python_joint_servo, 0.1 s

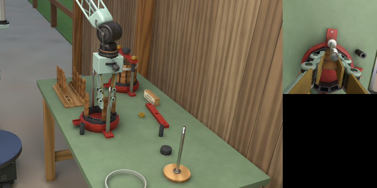R joints -11 60 75 0 45 34, 961 180 149, 0 0 -100, -39 -92 0, 27. Torso joints 239. Base. Camera 1955 -819 832, -57 72 -40, 76 65 9
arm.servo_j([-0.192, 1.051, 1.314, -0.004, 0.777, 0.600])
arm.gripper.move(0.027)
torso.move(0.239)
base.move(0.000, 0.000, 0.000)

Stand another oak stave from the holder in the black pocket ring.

arm.servo_j([-0.196, 1.057, 1.307, -0.015, 0.782, 0.612])
arm.gripper.move(0.039)
